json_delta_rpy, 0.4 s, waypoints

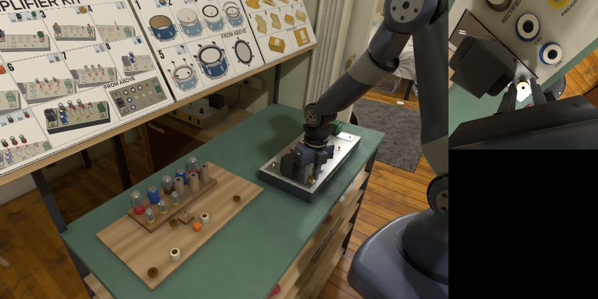R 432 -10 73, -1 0 -100, -23 -97 1, 30. Base. Camera -27 611 647, 71 -46 -54, -56 -83 -2

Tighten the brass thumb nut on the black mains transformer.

{"arm": {"position": {"x": -0.1, "y": 0.1, "z": 0.1}, "rotation": {"roll": -0.4, "pitch": -0.3, "yaw": -47.3}, "grip": 0.11}}
